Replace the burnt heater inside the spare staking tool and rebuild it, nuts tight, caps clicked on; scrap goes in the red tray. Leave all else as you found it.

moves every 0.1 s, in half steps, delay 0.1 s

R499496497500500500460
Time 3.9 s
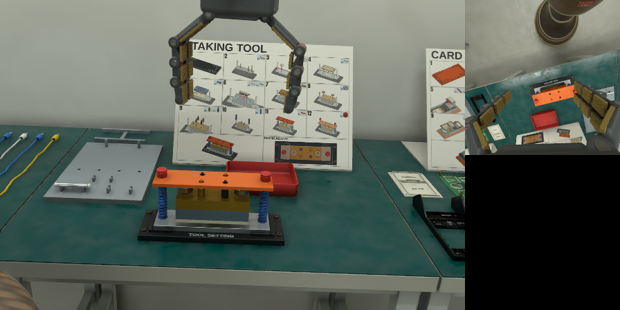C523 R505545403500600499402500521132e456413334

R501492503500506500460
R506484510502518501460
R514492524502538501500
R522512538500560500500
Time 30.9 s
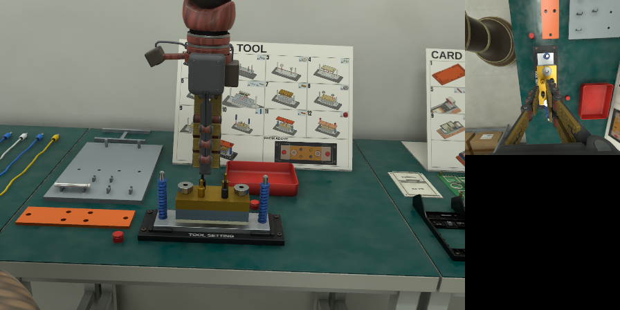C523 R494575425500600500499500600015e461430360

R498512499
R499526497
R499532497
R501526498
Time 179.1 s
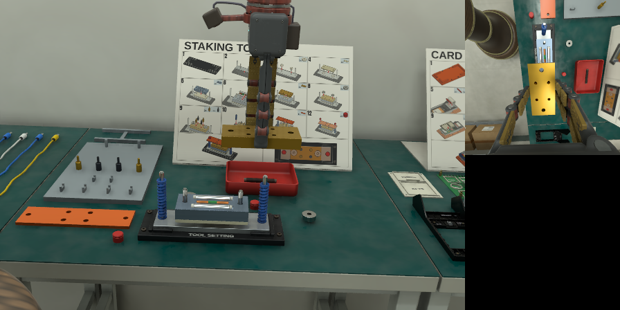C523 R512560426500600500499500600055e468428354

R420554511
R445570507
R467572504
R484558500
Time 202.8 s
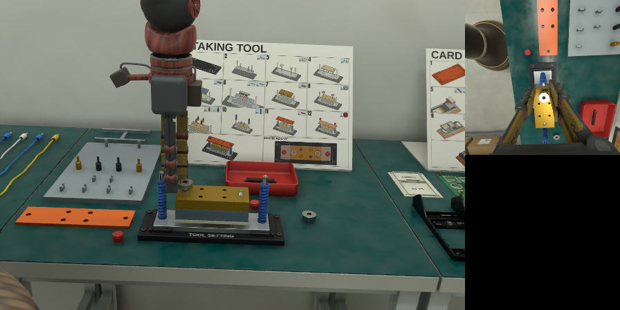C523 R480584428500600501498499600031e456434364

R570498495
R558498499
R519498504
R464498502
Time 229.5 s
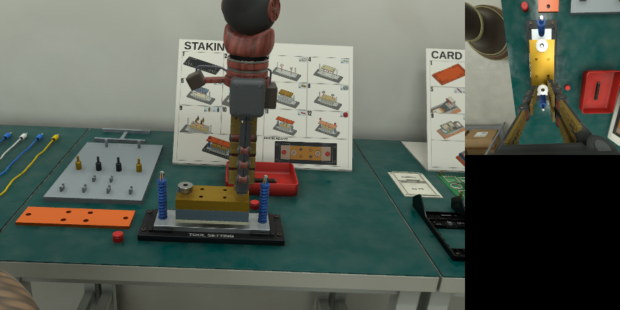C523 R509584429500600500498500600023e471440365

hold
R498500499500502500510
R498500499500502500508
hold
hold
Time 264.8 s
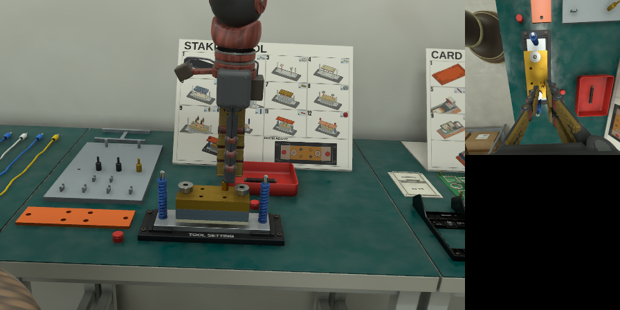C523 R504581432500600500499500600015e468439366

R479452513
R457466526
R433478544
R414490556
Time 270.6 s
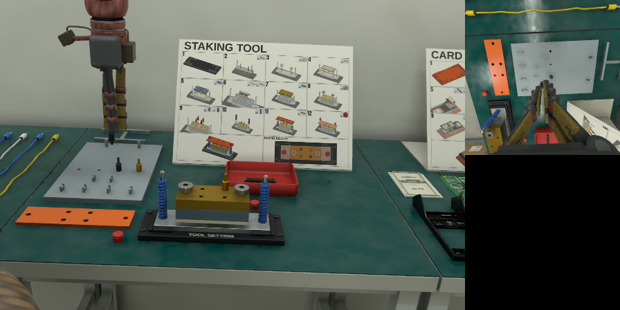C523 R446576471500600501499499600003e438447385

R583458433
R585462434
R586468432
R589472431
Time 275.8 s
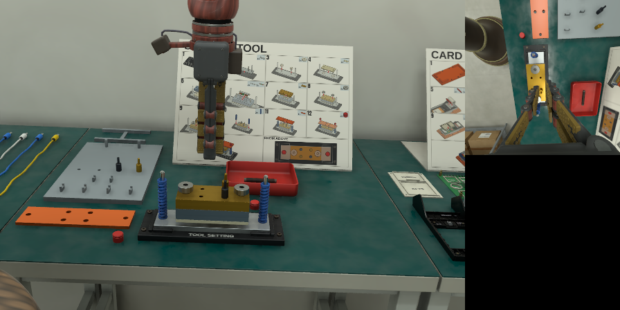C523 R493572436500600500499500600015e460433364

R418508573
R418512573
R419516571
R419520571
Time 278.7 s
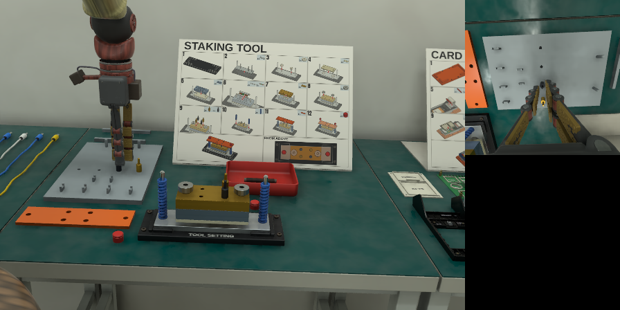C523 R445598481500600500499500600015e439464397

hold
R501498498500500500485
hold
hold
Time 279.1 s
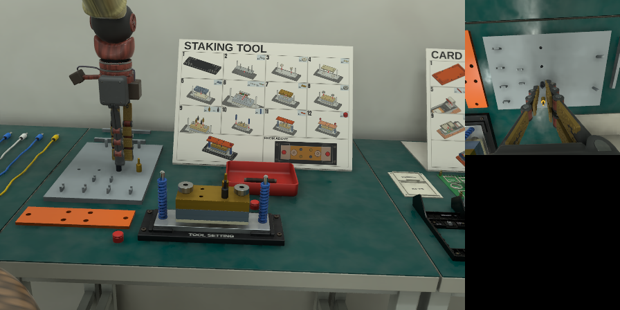C523 R445598481500600500499500600015e439464397

hold
hold
hold
hold
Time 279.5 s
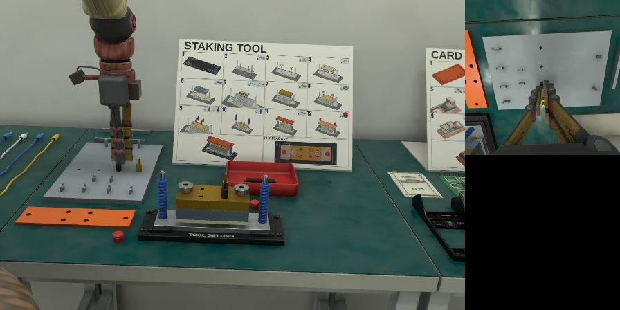C523 R445598481500600500499500600004e439464397

hold
R502494497
R502482497
R501466498
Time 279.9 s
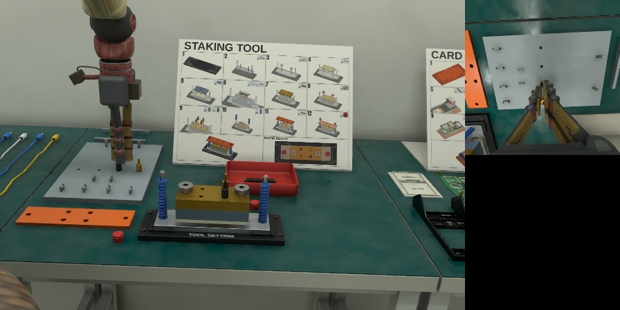C523 R445598481500600500499500600003e439464397

R501446498
R503436495
R516436481
R532440468
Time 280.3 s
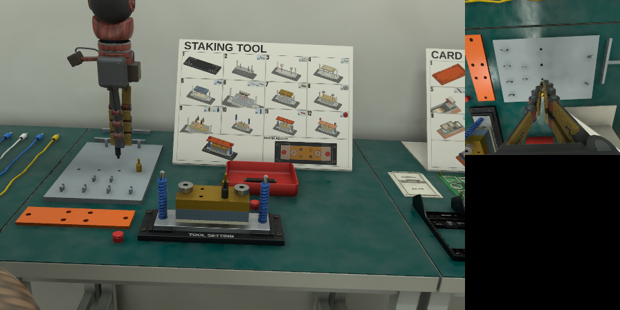C523 R445587480500600501499499600003e439458394

R552446449
R568450435
R574456425
R576460424
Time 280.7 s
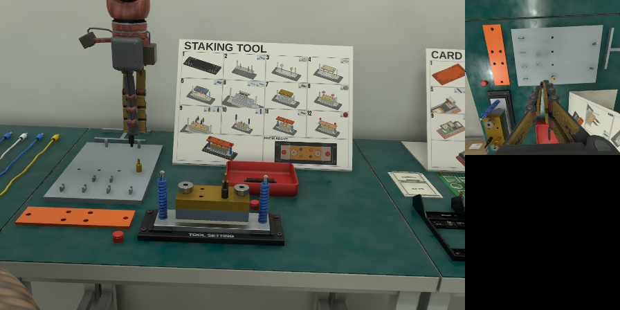C523 R457576469500600501499499600003e444447385

R577468422
R580474422
R580478422
R580482422
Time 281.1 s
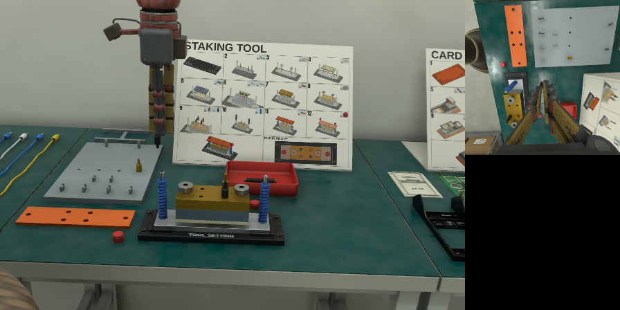C523 R473570453500600501499499600003e451437373

R581490420
R577498422
R564510438
R545522454
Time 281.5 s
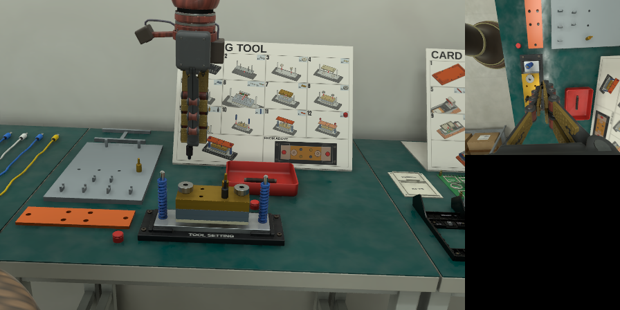C523 R489569437499600501499499600003e458432363

R524532475
R508530491
R499516497
hold
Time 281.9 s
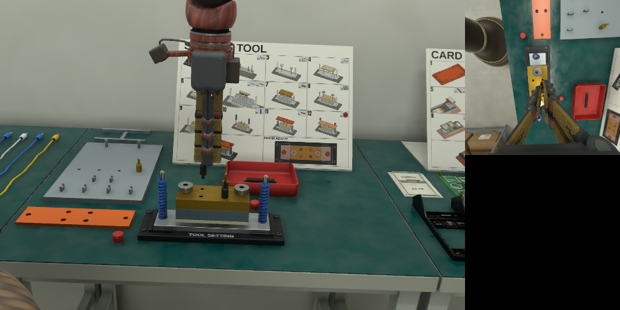C523 R494576432500600500499500600003e461434363

R499496497
hold
hold
hold
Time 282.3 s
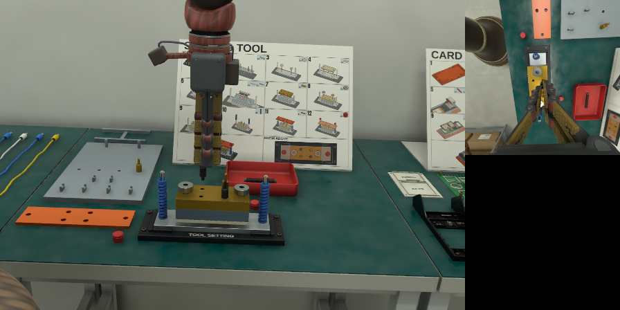C523 R494576432500600500499500600003e461434363

R498498499
hold
R498496499
R498496499
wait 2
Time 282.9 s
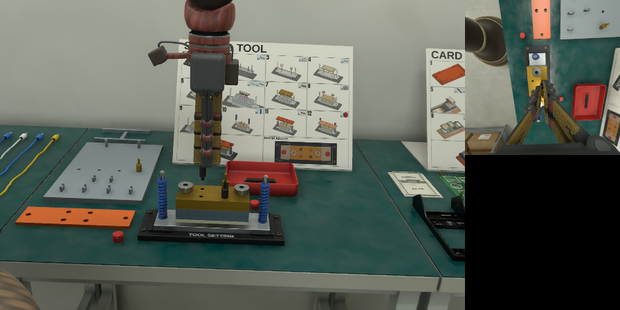C523 R494576433500600500499500600003e461434363

R499510497
R499520497
R499522497
R499516497
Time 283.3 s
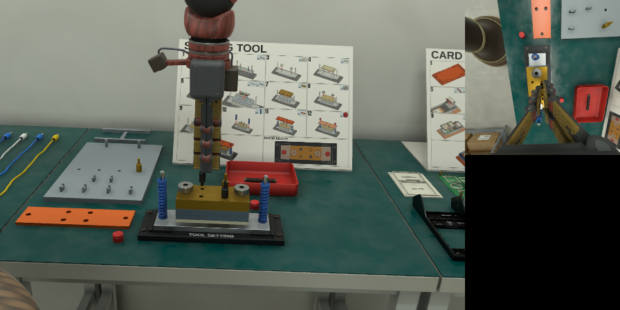C523 R494579433500600500499500600003e462435365

R499512497
R499508497
R499504497
hold
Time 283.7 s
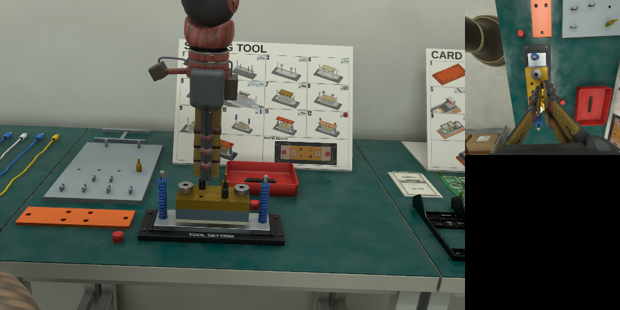C523 R494582432500600500499500600003e463437366

hold
R499498497500500500510
R499498497500500500509
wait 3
R500498500
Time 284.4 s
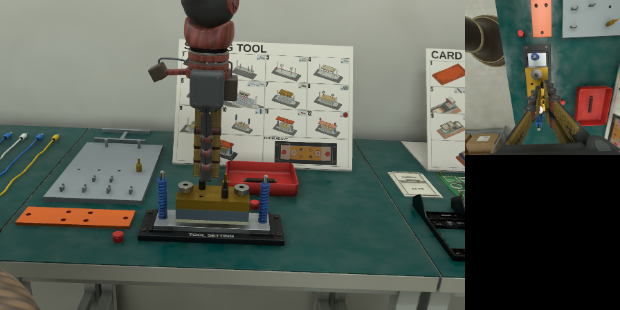C523 R494582432500600500499500600009e463437366

hold
hold
R499484497
R499464497
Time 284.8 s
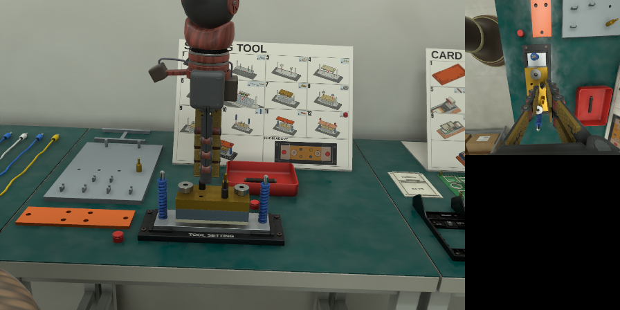C523 R494582432500600500499500600015e463437366

R496450502
R490454510
R475466527
R459478550
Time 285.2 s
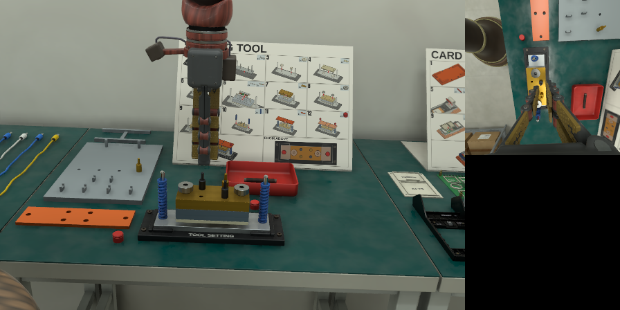C523 R492574434500600500499500600015e461433363

R446490568
R440500576
R434510577
R434514577502502501500
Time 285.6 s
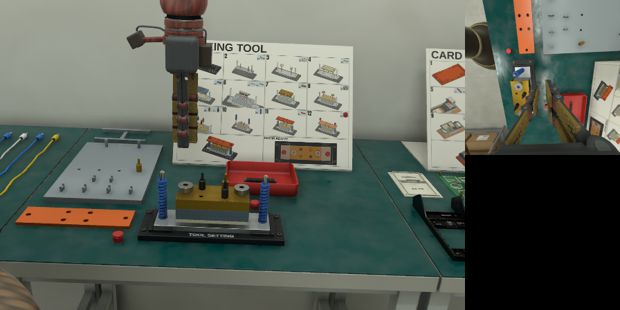C523 R481573449500600500499500600015e456436370

R437520577
R440524576
R441532574
R442538573
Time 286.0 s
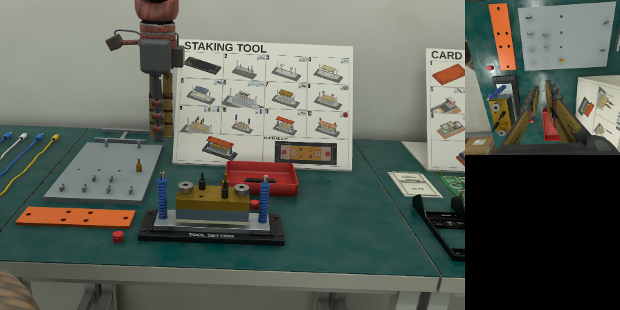C523 R467578466500600499500501600015e450445382

R448540565
R459542550
R472538532
R489528515
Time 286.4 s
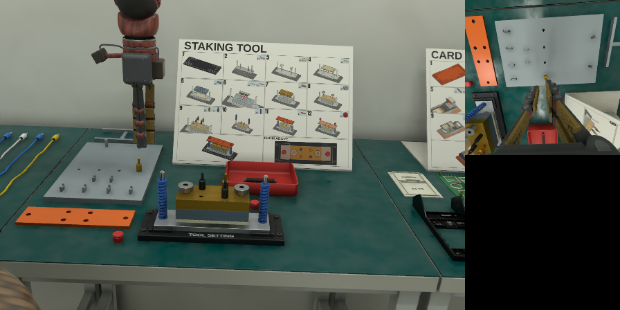C523 R457587480500600499500501600015e445457392

R498516503
hold
hold
hold
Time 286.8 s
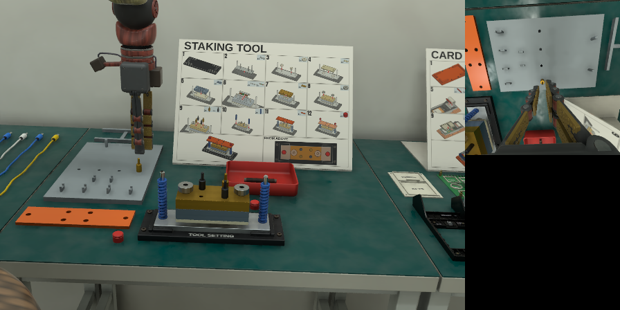C523 R456591481500600500500500600015e444461395

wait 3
R503496495
hold
hold
R501496498
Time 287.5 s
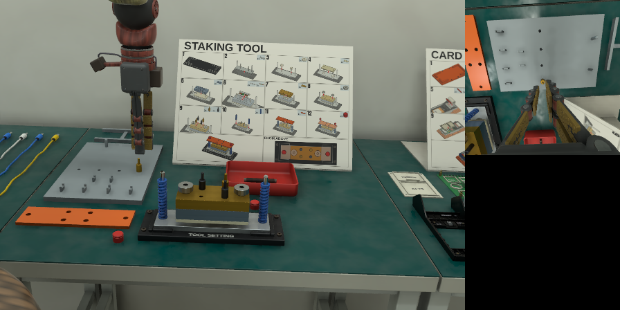C523 R456591481500600500500500600015e445461395

R501500498
R501512498
R501524498
R501530498
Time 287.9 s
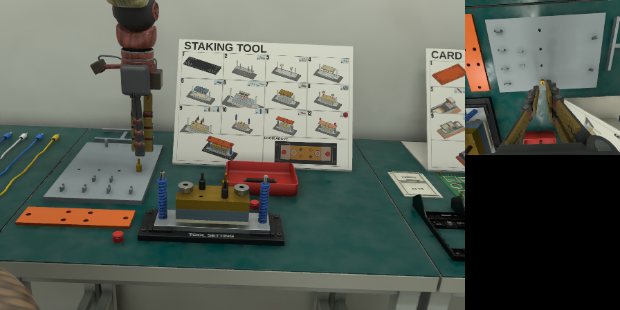C523 R456593481500600500500500600015e445462395

R501524498
R502514497
hold
hold
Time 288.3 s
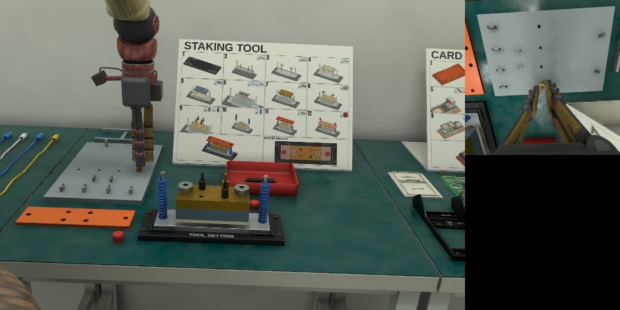C523 R456598481500600500500500600015e445465397

hold
R501496498500500500485
hold
hold
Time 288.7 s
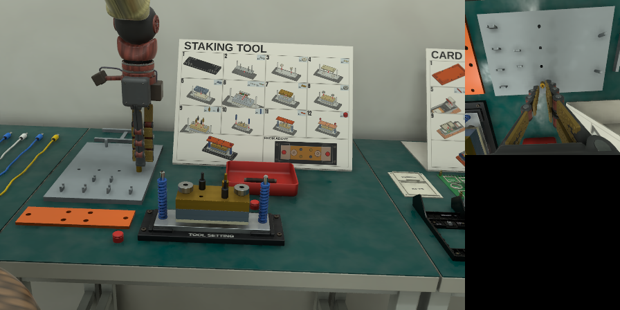C523 R456598481500600500500500600015e445465397

hold
hold
hold
hold
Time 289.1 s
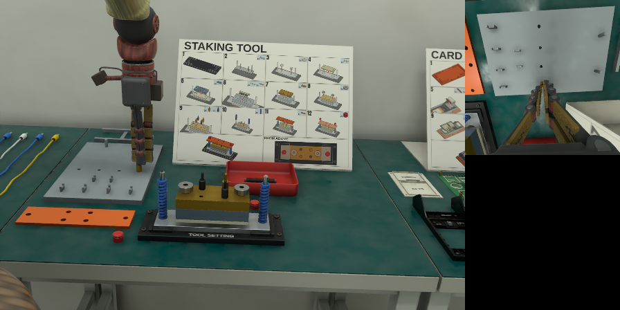C523 R456598481500600500500500600004e445465397

hold
R501494498
R501482498
R502466497
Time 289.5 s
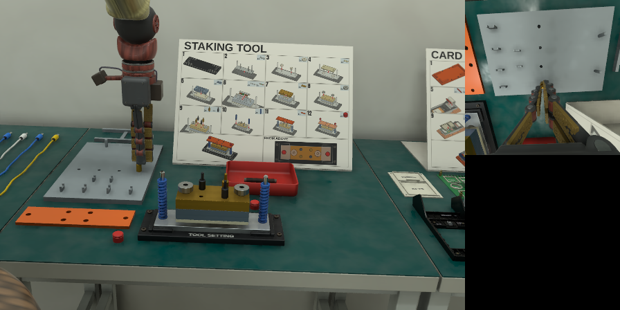C523 R456598481500600500500500600003e445465397

R500446496
R502434492
R515428479
R529432459
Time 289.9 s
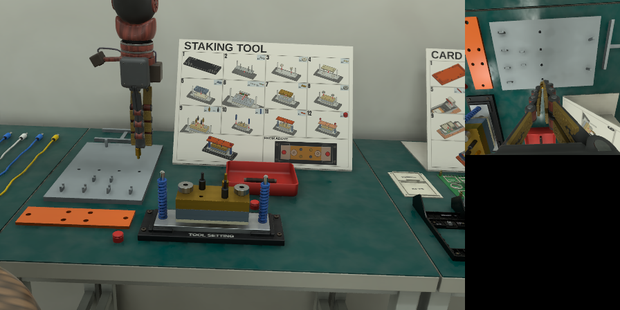C523 R456586480500600501500499600003e444459394

R543436437499500502500
R553438424
R558444416
R561450411
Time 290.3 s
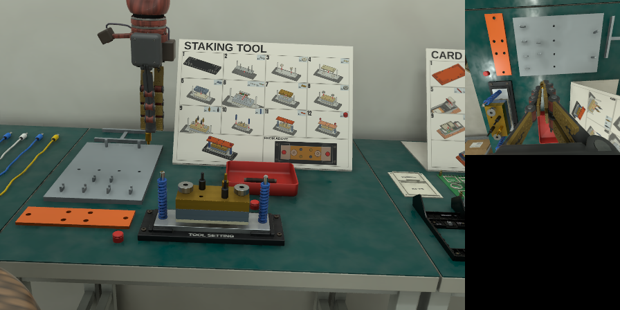C523 R465574467499600501500499600003e448445383

R564456410
R564462410
R565472408
R564480405
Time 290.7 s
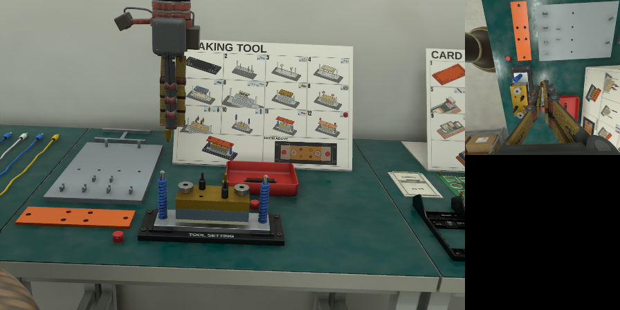C523 R478565448499600501500499600003e453433368

R564496405
R560512412
R546534432
R531550455
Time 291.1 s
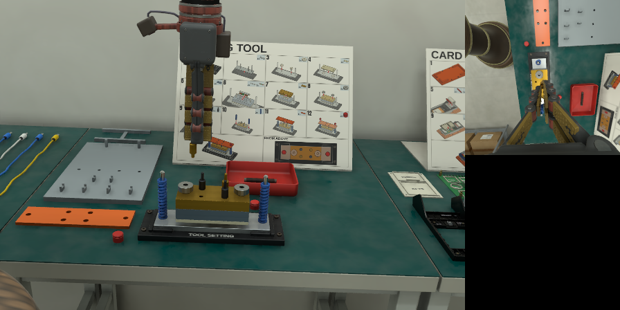C523 R491566429499600501500499600003e457428357

R515552479
R503542490
R499520497
hold
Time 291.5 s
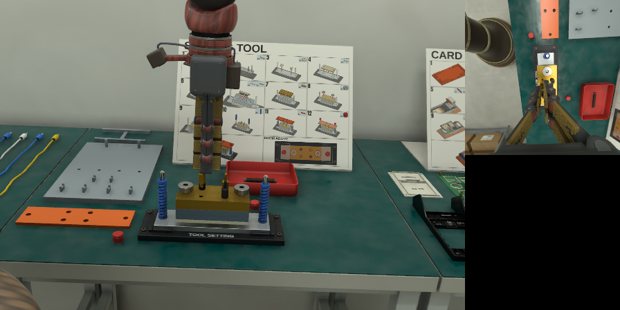C523 R494576425499600500500500600003e461431359

hold
hold
hold
hold
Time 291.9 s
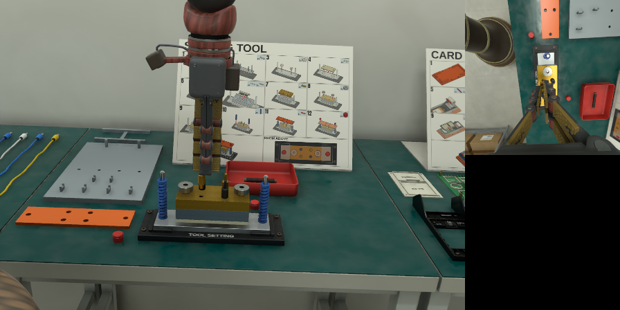C523 R494576425499600500500500600003e461432359

R498498499
R496498500
hold
hold
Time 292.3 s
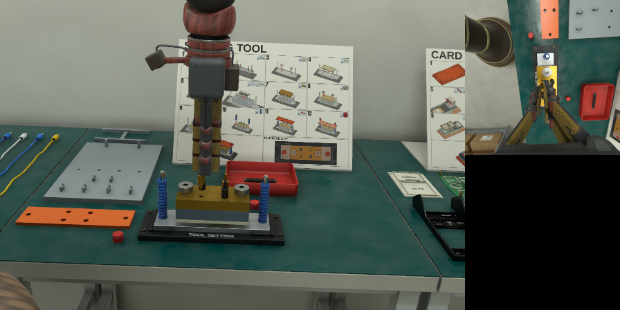C523 R494576426499600500500500600003e461432360

hold
R501508498
R501520498
R499522497
R499516497
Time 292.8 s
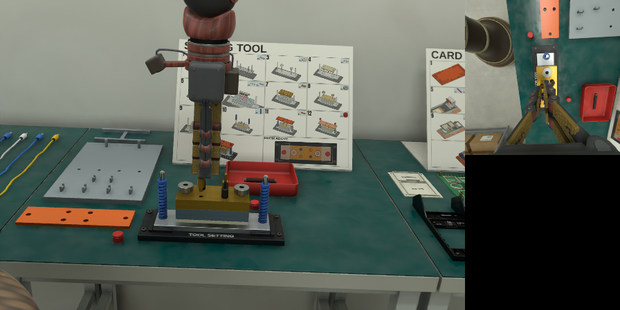C523 R494579426499600500500500600003e462433361

R499510497
R499510497
hold
hold
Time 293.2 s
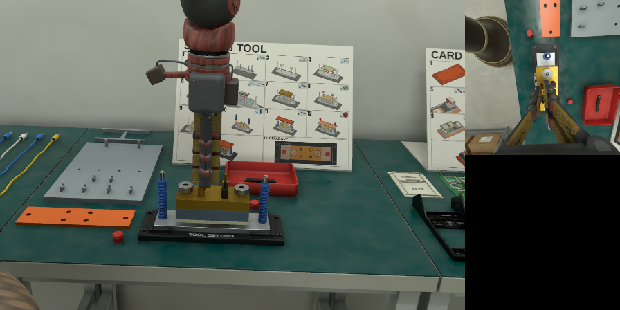C523 R494582425499600500500500600003e463435362

hold
hold
R498500499500500500510
R498500499500500500509
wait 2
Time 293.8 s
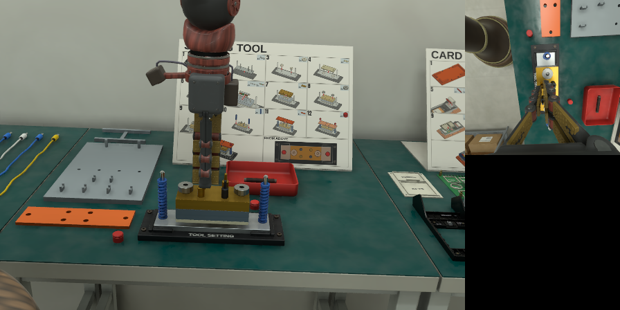C523 R494582426499600500500500600005e463435362

hold
hold
R500490496
R499480497
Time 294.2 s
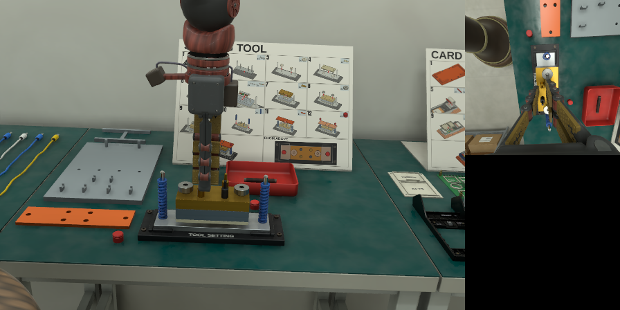C523 R494583426499600500499500600015e463435363

R499470497
R498468499
R499476497
R499488497
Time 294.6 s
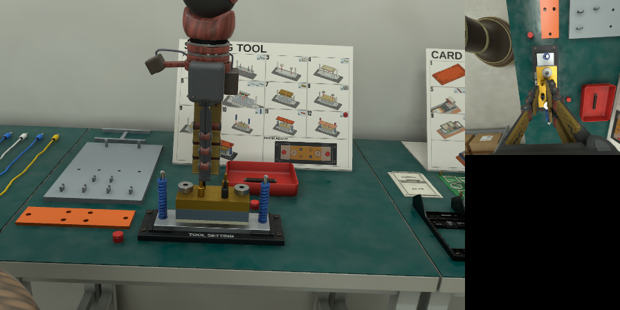C523 R494577426500600500500500600015e462432360

hold
hold
R493480500500500500540
R483466502500500500540
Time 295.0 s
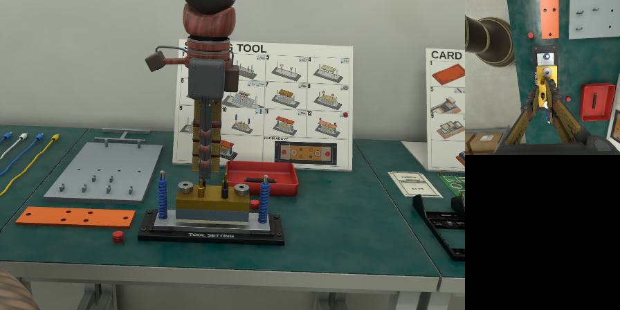C523 R493577425499600500500500600015e461432360

R459464504501500498540
R430476505500500500540
R406492510500500500540
R395506513500500500540
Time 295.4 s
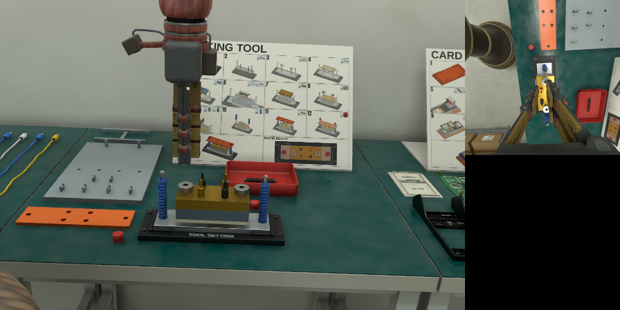C523 R483571427500600500500500600020e456428357

R393516512499498502540
R396522511501500503538
R397530510
R399538511
